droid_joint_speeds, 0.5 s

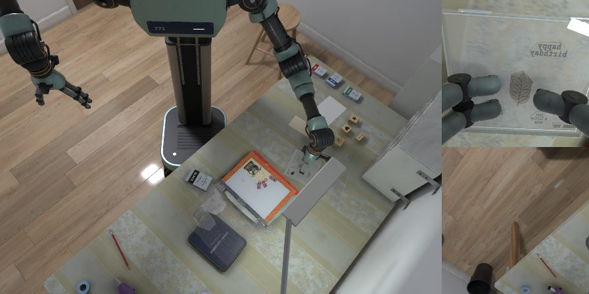R joints -12 138 121 -51 57 114, 411 -361 405, 0 0 -100, 0 100 0, 126, tips 0 -75 146, 12 74 147, -12 74 147. L joints 11 36 67 -144 82 -42, 450 513 19, 0 -1 -100, 88 -48 0, 25, tips 0 23 130, 12 -19 131, -12 -19 131. Torso joints 779. Camera 1002 113 1242, -46 3 -89, 0 100 3

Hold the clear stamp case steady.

[0.00, 0.00, 0.00, 0.00, 0.00, 0.00, 0.00, 0.000, 0.000, 0.000, 0.000, 0.000, 0.000, 0.000, 0.000, 0.000, -0.06, 0.21, -0.21, 0.23, -0.15, -0.21, 0.77, 0.000, 0.000, 0.000, 0.000, 0.000, 0.000, 0.000, 0.000, 0.000, 0.000]
